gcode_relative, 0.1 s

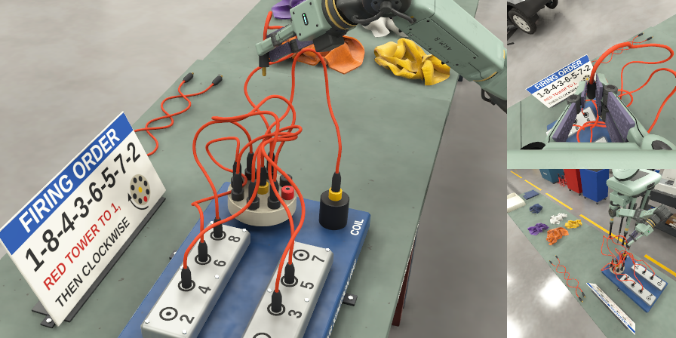R 646 520 420, 79 -15 -60, -36 -90 -25, 14. Base. Camera 217 1503 911, 35 -75 -57, -91 -42 0

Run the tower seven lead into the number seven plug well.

G91 G1 X-24.2 Y12.2 Z1.7 A-1.9 B-0.8 C2.7 S0.3
